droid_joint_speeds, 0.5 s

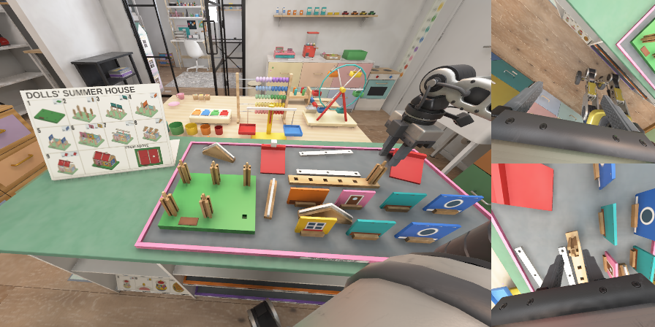R joints 90 104 -86 95 -90 94 -71, 277 -581 130, 0 0 -100, -88 47 0, 36. L joints 21 114 17 126 -48 104 -139, 243 322 318, 0 0 -100, 0 -100 0, 110. Torso joints 363. Base. Head -25 42. Camera 116 -35 443, 67 -32 -67, -42 -91 0

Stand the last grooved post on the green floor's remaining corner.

[-0.16, -0.01, -0.24, -0.01, 0.00, -0.40, 0.00, 0.67, 0.00, 0.00, 0.00, 0.00, 0.00, 0.00, 0.00, 0.00, 0.000, 0.000, 0.000, 0.000, 0.00, 0.00]
